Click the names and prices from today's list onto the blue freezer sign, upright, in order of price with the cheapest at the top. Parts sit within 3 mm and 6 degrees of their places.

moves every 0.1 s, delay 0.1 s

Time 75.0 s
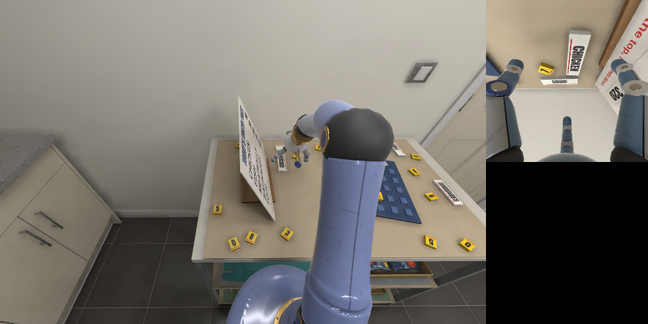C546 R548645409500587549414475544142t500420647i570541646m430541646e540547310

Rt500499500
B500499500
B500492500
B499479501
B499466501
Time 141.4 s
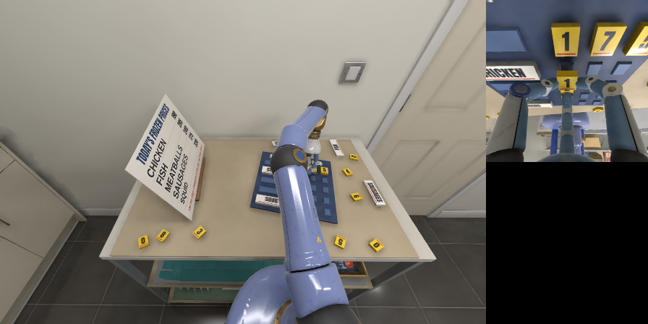C546 R561654388491592461573480435024t500477646i521512646m490506642e528592341

R499505500
R499510500
R499510500
R500508500500501500500
R500506500
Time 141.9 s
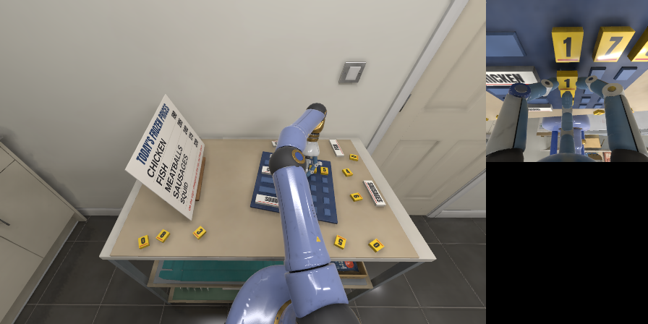C546 R561657387490592461573480435024t500477646i521512646m490506642e527593341

R500505500
R500504500
R500504500
R500504500
R500504500
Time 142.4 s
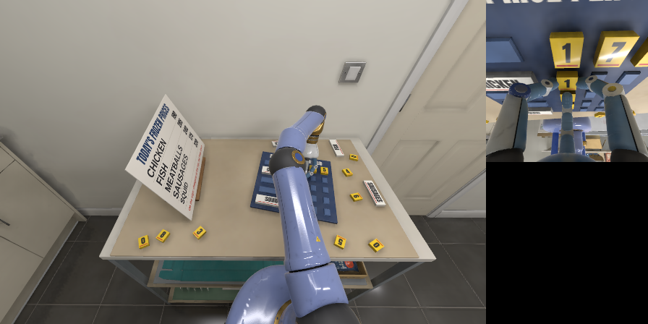C546 R561660388490592461572480434024t500477646i521512646m490506642e527594341

Ri492490496
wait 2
R500502499
R500500499t500506498i494493497
Rt500502499i498497499
Rt500499500i501500500
Rt500499500i501501500m499501500
R501499499t500498500i501501500m498501500
R501493499t500498500i502501500m497502500
R502485499501498501500t500498500
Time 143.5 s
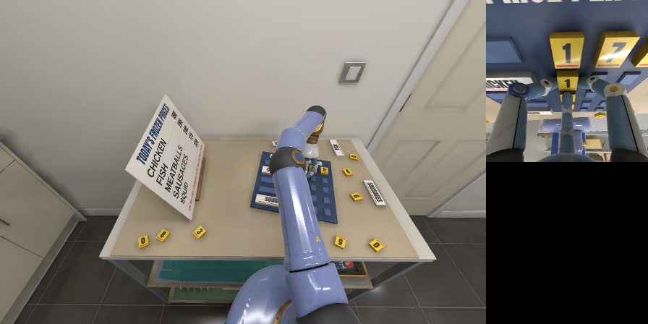C546 R561660388490592461573480434027t500475646i522514646m489507642e527594341

R508478496503490504500t500494500i505502500m489506502
R517476492506480507500m488507503
R527479487509470509500m488506504
R535484483510463510500i501500501m493504503e501473490
R537489482511460510500m496502502e503475490
